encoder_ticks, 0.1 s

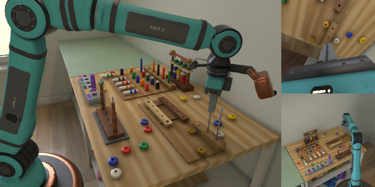R joints 38 17 85 0 78 23, 668 -466 897, 0 0 -100, 88 48 0, 5. Base. Camera 135 -838 1258, 49 74 -45, 83 -56 -1
2475,2241,3017,2050,2932,2315,5,0,0,2048

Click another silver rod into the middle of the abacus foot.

2476,2239,3011,2051,2940,2314,0,0,0,2048
